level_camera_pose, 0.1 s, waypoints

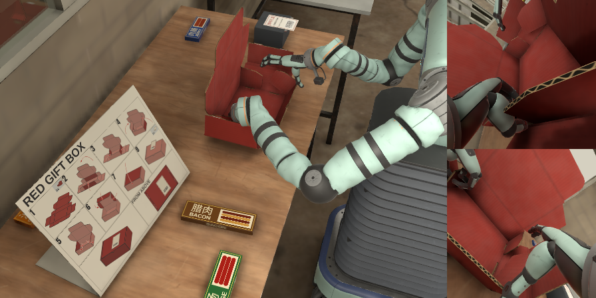R 184 955 1242, -29 93 21, -88 -35 33, 81, tips 12 -31 89, 18 110 89, 4 110 91. L 30 1008 1069, -25 96 8, 11 11 -99, 0, tips 6 -27 90, 17 -37 88, 6 -42 54. Base. Camera 1033, 0 72 70, 100 0 0
R546739560471593521412465533081t500500500i500500500m500500500 L507752517475596508511511401000t500500500i500500500m500500500 B500500500

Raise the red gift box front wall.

R544739561480596518410475535081t501501500m500499500 L507755517476596509511512401000t510479489i501508495m500503499
